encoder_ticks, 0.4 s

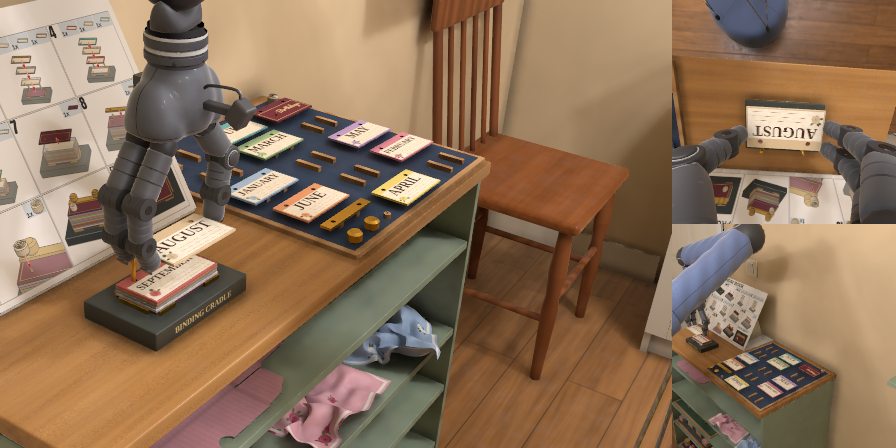R joints 116 5 -111 102 -66 21 108, 670 152 900, 0 0 -100, 20 98 0, 96, tips 0 -59 177, 15 59 178, -15 59 178. Torso joints 561. Camera 264 880 1346, 27 -84 -46, -94 -34 7
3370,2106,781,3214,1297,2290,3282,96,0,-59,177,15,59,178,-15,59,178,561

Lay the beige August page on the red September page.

3364,2107,771,3189,1296,2292,3255,81,0,-51,177,15,53,178,-15,54,178,561
